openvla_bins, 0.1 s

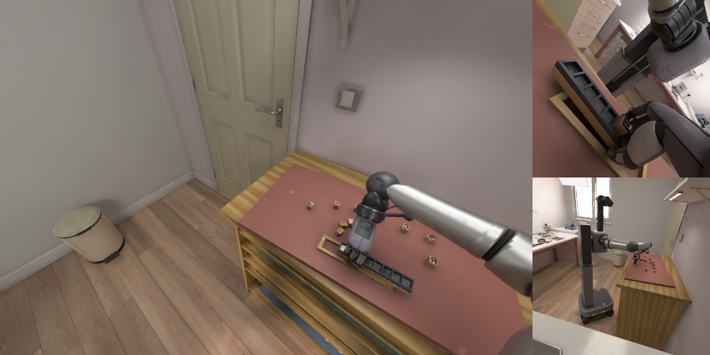R 238 211 498, 0 76 65, -56 54 -63, 15, tips 4 21 103, 18 59 105, 5 37 58, -8 34 52. Base. Head 0 40. Camera 1374, 0 -76 -64

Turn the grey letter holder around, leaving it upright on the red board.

128 128 128 128 128 128 0 129 130 127 128 126 127 128 128 128 128 128 128 128 128 128 128 128
